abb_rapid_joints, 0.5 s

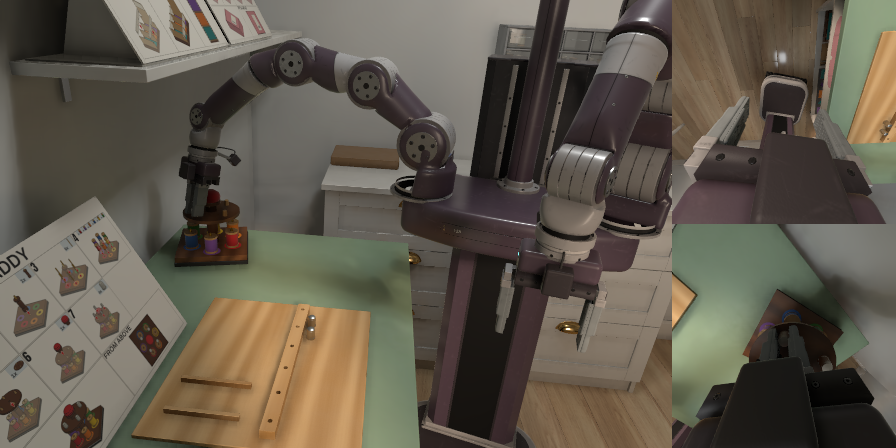R joints 89 49 19 61 18 48 -82, 120 -722 911, 23 -8 -97, -32 -95 0, 16. L joints -21 15 26 98 0 41 21, 410 55 983, 0 0 -100, 0 -100 0, 94. Torso joints 713. Base. Camera 1037 -24 1377, -86 -31 -41, -36 93 4
T_ROB_R: MoveAbsJ [89.1,48.8,18.9,60.6,17.9,47.9,-82.0], vmax, fine, tool0;
T_ROB_R: g_MoveTo 16.2;
T_ROB_L: MoveAbsJ [-20.7,14.5,26.3,98.1,0.0,41.1,20.7], vmax, fine, tool0;
T_ROB_L: g_MoveTo 94.0;
Set_torso [713.3];
Set_base [0.0,0.0,0.0];

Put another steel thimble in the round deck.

T_ROB_R: MoveAbsJ [89.1,47.9,18.9,61.1,17.8,48.4,-81.8], vmax, fine, tool0;
T_ROB_R: g_MoveTo 31.2;
T_ROB_L: MoveAbsJ [-20.7,14.5,26.3,98.1,0.1,41.1,20.6], vmax, fine, tool0;
